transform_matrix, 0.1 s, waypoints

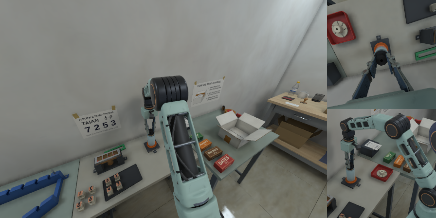R 598 -16 1020, -1 2 -100, -18 98 2, 32. Base. Camera 5 104 1541, 81 -30 -50, -34 -94 0
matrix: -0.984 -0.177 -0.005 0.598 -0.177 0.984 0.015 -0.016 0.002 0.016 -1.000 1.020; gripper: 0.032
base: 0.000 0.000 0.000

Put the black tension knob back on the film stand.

matrix: -0.987 -0.160 -0.005 0.598 -0.160 0.987 0.015 -0.016 0.003 0.016 -1.000 1.014; gripper: 0.000
